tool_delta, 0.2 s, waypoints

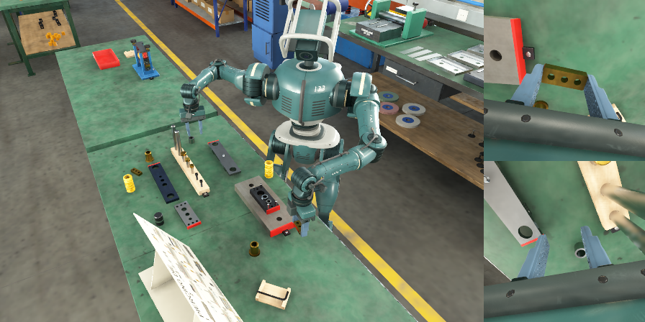R -255 952 1484, 1 100 -1, -98 1 -21, 45. L 158 963 891, 0 100 1, 32 1 -95, 56. Base. Camera 1067, -2 61 80, 100 4 0

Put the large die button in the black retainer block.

R443513513500499500500 L500500500500500500490 B500500500
